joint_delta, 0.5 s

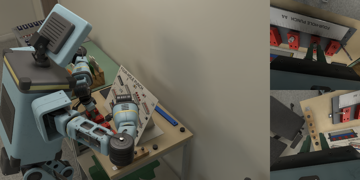R joints 109 72 -93 136 86 -87 64, 338 -297 182, 0 0 -100, 1 100 0, 30. L joints 98 17 -106 130 57 -88 117, 299 39 80, 21 1 -98, 0 100 1, 13. Torso joints 456. Base. Camera -168 -1279 1280, 40 69 -60, 85 -53 -4

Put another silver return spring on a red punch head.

L488495491491485504501487 B500500500
